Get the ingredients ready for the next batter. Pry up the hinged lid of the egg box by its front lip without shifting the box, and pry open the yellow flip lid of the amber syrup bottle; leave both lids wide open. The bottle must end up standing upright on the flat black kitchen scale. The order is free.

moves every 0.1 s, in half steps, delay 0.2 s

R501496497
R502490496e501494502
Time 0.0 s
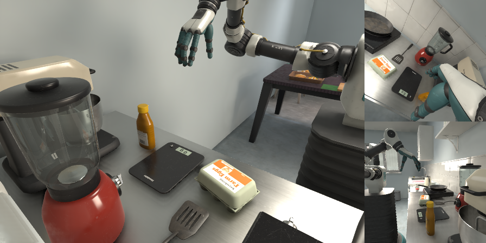C528 R512535421500600500437500422096t515488623i521606624m504606625r487607622l472604602e560534495

R503474498e509466508
R504456500e519434517
R502442499e531398522
R501436497e537378520
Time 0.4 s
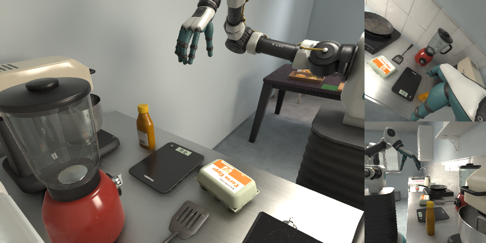C528 R512532421500600500438500422096t515488623i521606624m504606625r487607622l472604602e562527497

R500436496e530390513
R499442494e516418504
R499452494e503448501
R497464495e488478500
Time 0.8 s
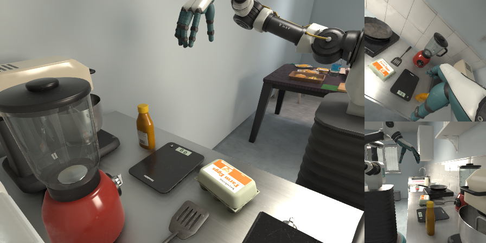C528 R512521421500600500438500422096t515488623i521606624m504606625r487607622l472604602e568508500

R499478494e483504498
Re487512498
R502498496
hold
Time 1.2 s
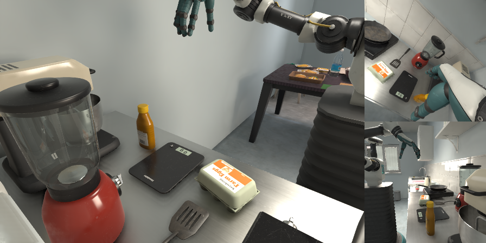C528 R512515420500600500437500422096t515488623i521606624m504606625r487607622l472604602e567501500

hold
hold
Rt502501500i500501500
R501496497t524515503i501509496m500505499r500501500
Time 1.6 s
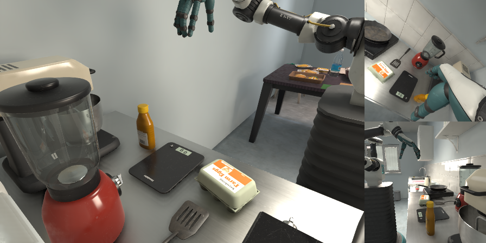C528 R512515420500600500438500422096t515488623i521606624m504606625r487607622l472604602e567501500

Rt552545494i502520490m500517497r499510496l499503498
Rt557573475i505535476m500530490r498521491l496505496
Rt529589456i505532475m500537481r496525486l491512490
Rt494574457i503518483m501528481r496525482l489518483
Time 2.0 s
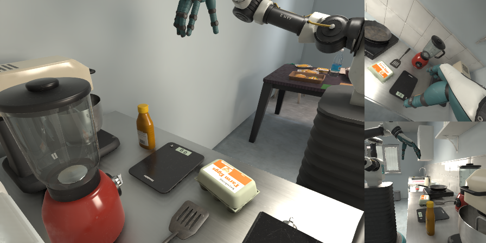C528 R512515421500600500438500422089t554514623i522618619m504618624r487612620l472605602e567501500

Rm501515488r497516487
Rt483519488i501502497m500506494r499511490l496508491
Rt491508495m500503497l498503496
Rt494504498l499502497
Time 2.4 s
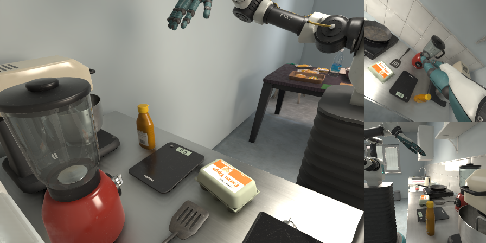C528 R512515421500600500438500422032t563599577i526640601m505651604r483641601l461621588e567501500

R499500494i500503496
R494508490501500502500
R488520484502502503500
R483532478503504505500
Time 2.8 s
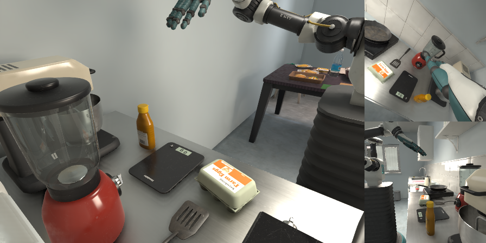C528 R511516420500600500438500422028t555604574i526641601m504653602r483645598l461620588e567501500

R479544471503504505500
R477556467504502507500
R475568461504502507500
R476578458502502508500
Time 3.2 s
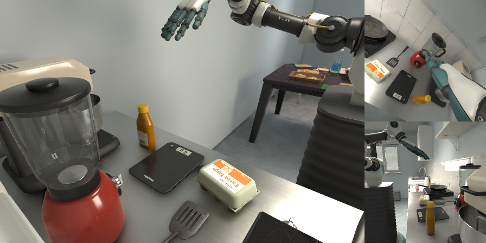C528 R507525415496600502436499423028t555604574i526641601m504653602r483645598l461620588e563506497

R480586456503502510500
R487596452501500511500
R494604453500498512500
R504610454497494511500
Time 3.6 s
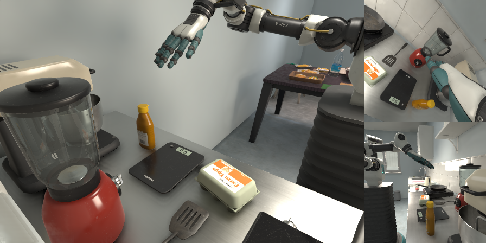C528 R502541409491600504435498424028t555604574i526641601m504653602r483645598l461620588e560511495

R515612457495492512500
R527612459493492511500e496582498
R540612461492490509500e512574505
R553608468491488508500e518566511
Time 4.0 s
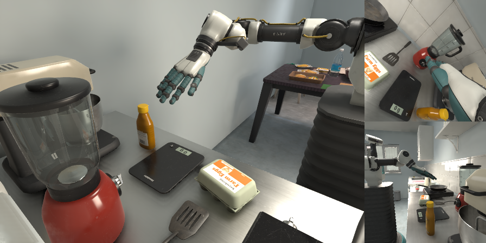C528 R503563400484599502438491422028t555604574i526641601m504653602r483645598l461620588e557525493

R564600475488488507500e521574513
R576592480487488505500e532570521
R582584486488486502500e540564526
R587576492487486501500e542558529
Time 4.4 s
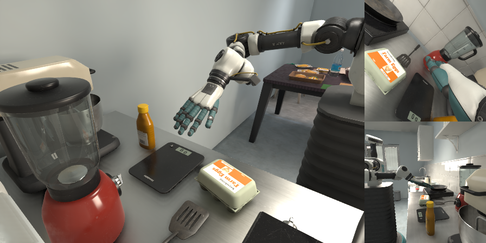C528 R514585394479598493445483418028t555604574i526641601m504653602r483645598l461620588e560539494

R590564497486486499500e546548532
R592552500486488499500e548538532
R588542505487490498500
R584534505489490497500
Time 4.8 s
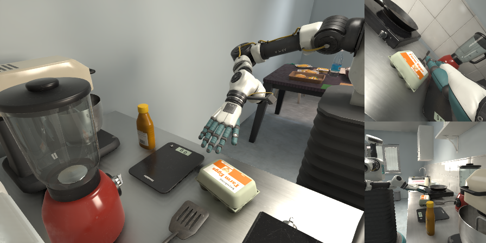C528 R531600393480596482453474416028t555604574i526641601m504653602r483645598l461620588e569551500

R577524506489490497500
R571518508489492497500
R561514506492492498500
R551510505494494497500
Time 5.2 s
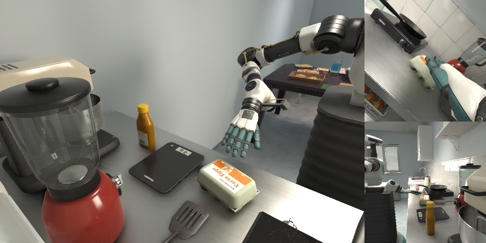C528 R548606395482595473458468415028t555604574i526641601m504653602r483645598l461620588e579557506

R541506504496494498500
R531504501
R518502499499498498500
hold
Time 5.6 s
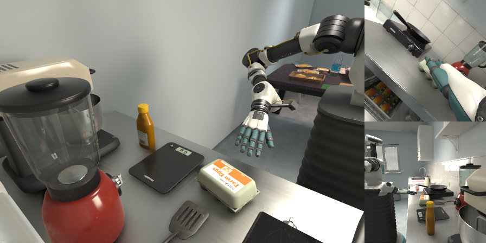C528 R558608397485593468462464415028t555604574i526641601m504653602r483645598l461620588e586559511

hold
hold
hold
R498510497e542544497
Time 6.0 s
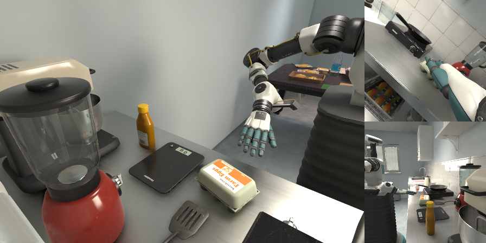C528 R559608397485593467462464415028t555604574i526641601m504653602r483645598l461620588e587559511

R497522495e573580491
R500528493
R500530493
R496542493
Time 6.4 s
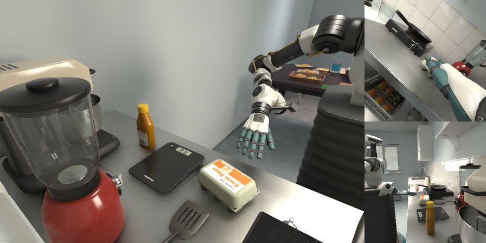C528 R558611397486593467461464415028t555604574i526641601m504653602r483645598l461620588e594567510

R493560495
R492568493
R489566493
R483546487
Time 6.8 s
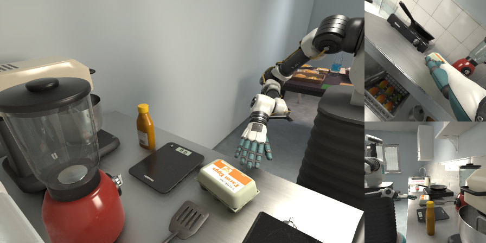C528 R558621396486593467461464415028t555604574i526641601m504653602r483645598l461620588e607580505

R478522482
R482498485
R492486491500500500500
R500480496
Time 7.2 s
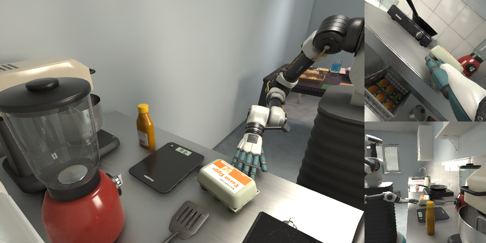C528 R554629394485593467462464415028t555604574i526641601m504653602r483645598l461620588e613588498

R501478497
R498474497r499502498
R497472495
R492464491
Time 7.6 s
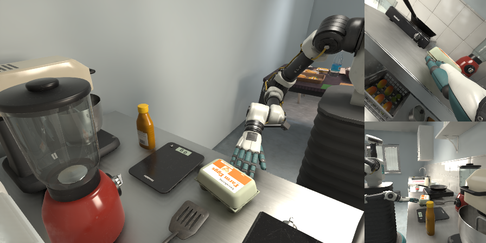C528 R553625394485593467462464415028t555604574i526641601m505653602r483644598l461620588e609587499

R488458486
R479448480
R472442475
R463438468
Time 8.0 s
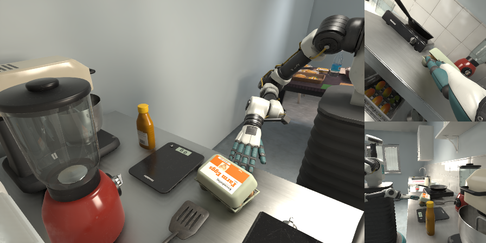C528 R551618392485593467462464415028t555604574i526641601m505653602r482645598l461620588e604584500

R458438462
R452446456
R446456455
R445470453
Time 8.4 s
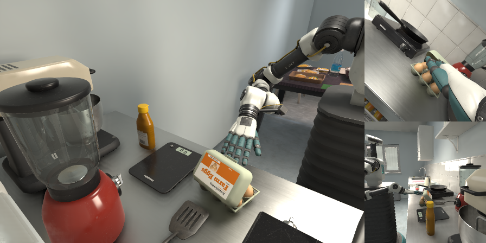C528 R542606385486593467462464415028t555604574i526641601m505653602r482645598l461620588e589581494

R446480455
R450490457
R455498461
R453502474
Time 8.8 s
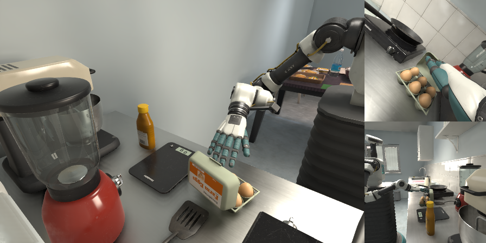C528 R532601377486593467462464415028t555604574i526641601m505653602r482645598l461620588e585586483

R447500489503502501500
R431492516506504499500
R419482544511504499500
R411474562511506499500
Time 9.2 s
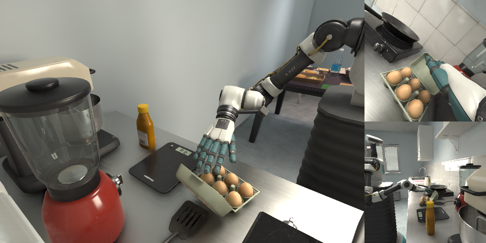C528 R520602374486594469461466414028t555604574i526641601m505653602r482645598l461620588e580588472

R411468567511508499500
R416466566510508497500
R422464565510508497500
R435468556506506499500
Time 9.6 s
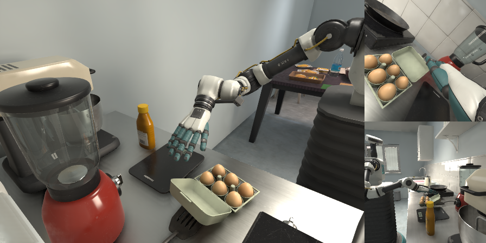C528 R504598386486596476457473414028t555604574i526641601m505653602r482645598l461620588e570575480

R449472543504506500500
R469482527503504498500
hold
hold
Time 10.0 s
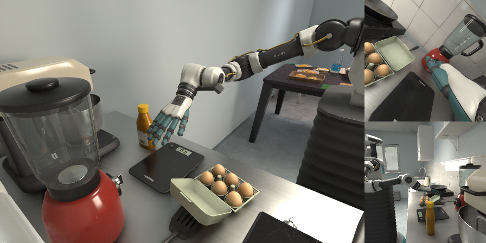C528 R491592397487597481453477415028t555604574i526641601m505653602r482645597l461620588e563561485

hold
hold
hold
R503496498
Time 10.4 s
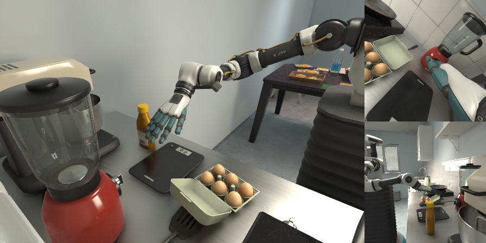C528 R490592397488597481452478415028t555604574i526641601m505653602r482645598l461620588e562560485

R505496497
hold
R504496500
hold
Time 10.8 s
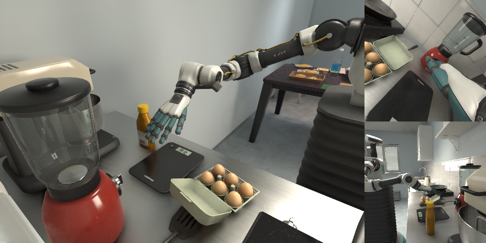C528 R491592397488597481452478415028t555604574i526641601m505653602r482645598l461620588e562560485

hold
Rt502499501i500502497m500500501
Rt516486509i497496504m499486512r500497503l500501499
Rt523458526i493483514m499439524r502460522l501487510
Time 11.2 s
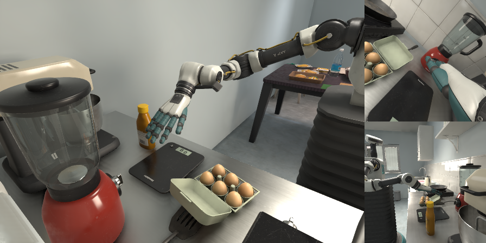C528 R491592397488597481452478415028t555604574i526641601m505653602r482645598l461620588e562559485

Rt506429542i491472519m500401498r505413511l509447515
Rt466411543i492473516m502411462r507406473l516423490
Rt445423525m504451454r506438448l515435460
Rr503479461l514473456
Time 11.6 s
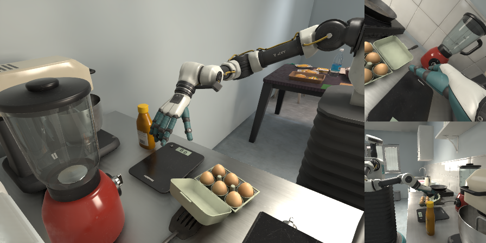C528 R491592397488597482452478415025t574553608i518616619m503571617r485580618l466585607e562559485

Rt476476498m500497492r501497487l506498478
Rt491490497m500500494r500500494l501500494
Rt492496498l500500498
Rr500500497l500500498
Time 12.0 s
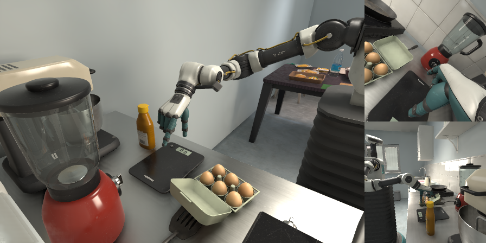C528 R491592397488597481452478415069t522490624i515606623m506543578r490540571l479539561e562559486

Rt496500500r500500499
hold
hold
hold
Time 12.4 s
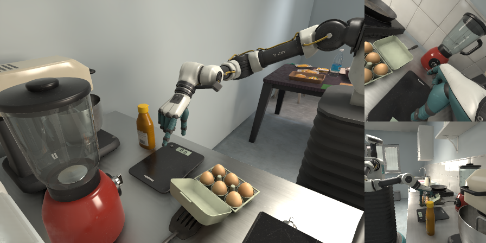C528 R491592397488597481452478415072t515488623i515606623m506544574r490540566l479539560e562559485

R500494500t500502501i500497501
R488478511501502502500t500517502i500482502
R471460526503504501500
R455442542503506501500i500486500
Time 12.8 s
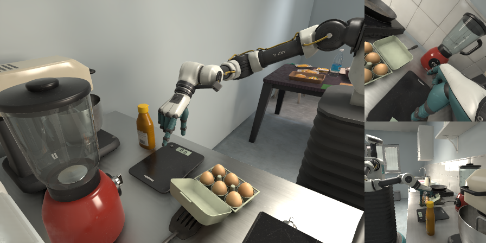C528 R491591397488597481452478415070t515489623i515604624m506544574r490540566l479539559e562559485

R445430552502508499500t500508499i500491500
R441428562503510498500t500503499i500495500
R439430567503510498500t500504499i500496500
R438440570502510499500t500504500i500496500
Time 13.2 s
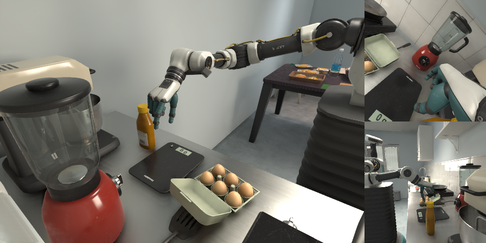C528 R481580406487598484448479417042t515507625i515585625m506544574r490540566l479539559e559549488

R437450575501510497500t501516499i501485498m500500498r500500498l500500498
R441464578498510497500t500506500i500495500m500500499r500500499l501500500
R449480573498508497500t500498500i500504500m500500501r500499500l500500501
R469508550r500500501l500500501
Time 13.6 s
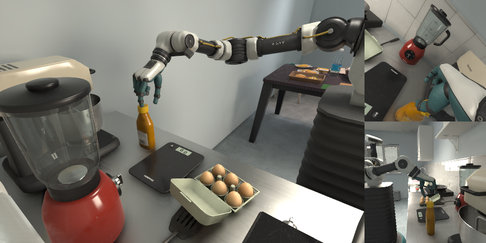C528 R468569421488598485442481421027t515516624i515574625m506544573r490540565l479539559e556543486

R490530522m500500501
R500528504
hold
hold
